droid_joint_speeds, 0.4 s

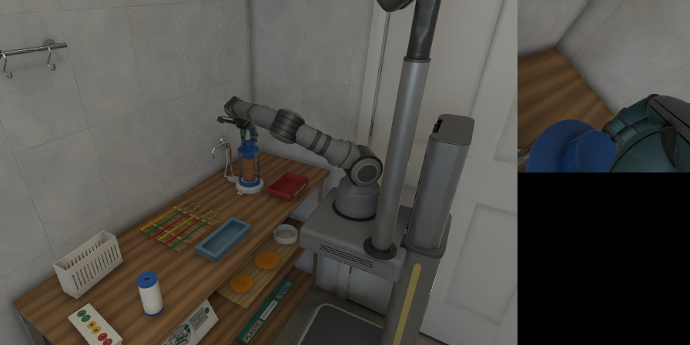R joints -36 59 -70 74 20 66 69, 559 -129 205, 0 1 -100, 1 -100 -1, 39, tips 18 10 104, 16 64 105, 3 61 105. Torso joints 570. Base. Camera -166 954 783, 47 -74 -48, -85 -52 -2

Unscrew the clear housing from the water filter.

[0.37, -1.03, 0.79, 0.77, 0.01, -1.30, -2.15, 0.69, -0.003, 0.000, 0.000, 0.000, 0.000, 0.000, 0.000, 0.000, 0.000, 0.000, 0.000, 0.000, 0.000]
